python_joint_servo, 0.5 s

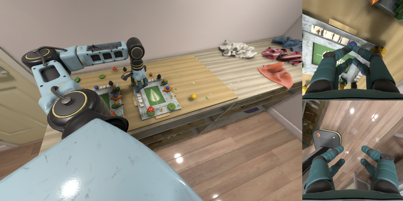R joints 101 105 -89 132 -85 100 -74, 306 -400 969, 0 0 -100, 19 -98 0, 40, tips 18 -28 131, 19 28 131, -19 28 131, -19 -28 131. L joints 93 98 -92 125 90 -91 -66, 340 397 921, -1 1 -100, 6 100 1, 0, tips 18 6 131, 19 -7 131, -19 -6 130, -19 6 130. Torso joints 652. Base. Head 46 53. Camera 100 50 1344, 42 43 -80, 72 -69 0
right.servo_j([1.761, 1.834, -1.556, 2.296, -1.477, 1.748, -1.288])
right.gripper.move(0.040)
right.move_thumb(0.018, -0.028, 0.131)
right.move_index(0.019, 0.028, 0.131)
right.move_middle(-0.019, 0.028, 0.131)
right.move_ring(-0.019, -0.028, 0.131)
left.servo_j([1.616, 1.711, -1.613, 2.187, 1.567, -1.587, -1.155])
left.gripper.move(0.000)
left.move_thumb(0.018, 0.006, 0.131)
left.move_index(0.019, -0.007, 0.131)
left.move_middle(-0.019, -0.006, 0.130)
left.move_ring(-0.019, 0.006, 0.130)
torso.move(0.652)
base.move(0.000, 0.000, 0.000)
head.move(0.804, 0.929)

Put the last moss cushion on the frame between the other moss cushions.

right.servo_j([1.767, 1.830, -1.546, 2.293, -1.467, 1.760, -1.285])
left.servo_j([1.672, 1.828, -1.557, 2.126, 1.610, -1.678, -1.327])
left.gripper.move(0.042)
left.move_thumb(0.018, 0.029, 0.131)
left.move_index(0.019, -0.029, 0.131)
left.move_middle(-0.019, -0.029, 0.131)
left.move_ring(-0.019, 0.029, 0.131)
torso.move(0.649)
head.move(0.802, 0.929)
